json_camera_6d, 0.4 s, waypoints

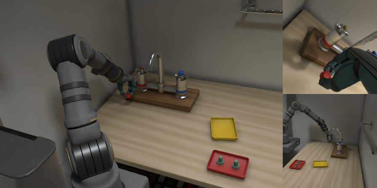R -57 -1 1272, 8 84 54, 73 -42 54, 15, tips 13 23 104, 17 50 105, 3 51 106. Base. Camera 763, -8 -84 -54
{"arm": {"position": [-0.057, -0.001, 1.272], "rotation": [-0.678, -0.353, 0.645, 0.730, -0.422, 0.537], "gripper": 0.015, "thumb": [0.013, 0.023, 0.104], "index": [0.017, 0.050, 0.105], "middle": [0.003, 0.051, 0.106]}, "base": [0.000, 0.000, 0.000]}

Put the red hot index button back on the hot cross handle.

{"arm": {"position": [-0.026, -0.106, 1.288], "rotation": [-0.679, -0.351, 0.645, 0.730, -0.421, 0.539], "gripper": 0.000, "thumb": [0.014, 0.036, 0.101], "index": [0.017, 0.042, 0.102], "middle": [0.004, 0.046, 0.103]}, "base": [0.000, 0.000, 0.000]}
